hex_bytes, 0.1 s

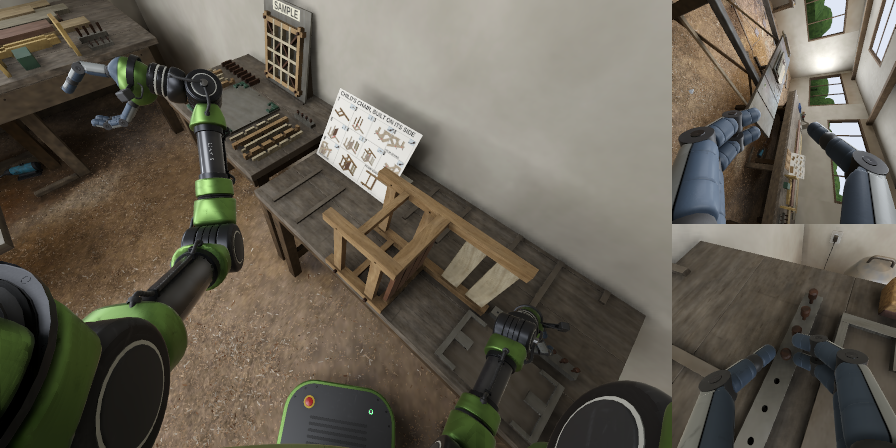R 590 846 184, 67 71 -23, -32 0 -95, 18, tips 0 -18 146, 12 17 147, -12 17 146. L -517 338 537, -92 27 -28, -32 -93 17, 51, tips 0 35 145, 12 -34 146, -12 -34 147. Base. Head 8 55. Camera 1700, 0 82 57, 100 0 0

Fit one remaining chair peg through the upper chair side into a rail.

7EE804814800800800DB880080080080080080080080080080080080080080080096A800800800800800800800800800800800800800800
